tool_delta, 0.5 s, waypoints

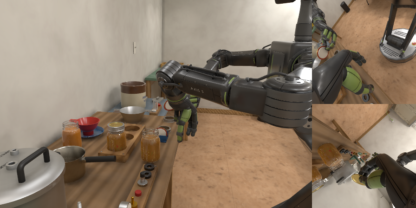R 90 282 977, -90 11 -43, 43 43 -79, 0, tips 15 42 124, 24 54 125, 6 55 126, -10 42 56, -22 42 51. L 99 312 729, -5 99 -9, -52 -10 -85, 66, tips 15 -6 125, 23 -87 125, 6 -87 125, -10 -40 66, -22 -39 60. Base. Camera 500, 0 27 96, 100 -1 0

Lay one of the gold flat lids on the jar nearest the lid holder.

R501495506500498462500t501516494i498492497m499491496r500500500l500500500 L500500500500500500499t500500500i500500500m500500500r500500499l500500500 B500500500
